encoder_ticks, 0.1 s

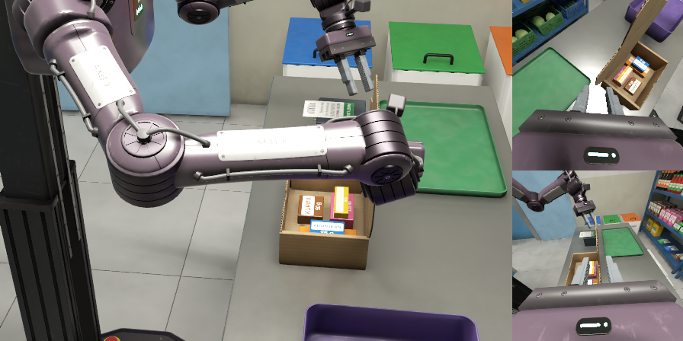R joints 55 51 -52 74 -70 44 21, 546 -164 301, 1 94 -34, 100 -1 1, 30. L joints 16 35 0 99 -84 -22 45, 524 202 209, 37 -56 -75, -81 -58 4, 30. Torso joints 891. Base. Camera 456 -1210 944, -9 83 -56, 99 10 0
2668,2632,1456,2890,1246,2552,2286,30,2226,2442,2044,3175,1097,1796,2557,30,891,0,0,2048

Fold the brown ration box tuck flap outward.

2643,2602,1467,2912,1282,2514,2316,30,2353,2521,1902,3060,1096,1965,2442,30,891,0,0,2048
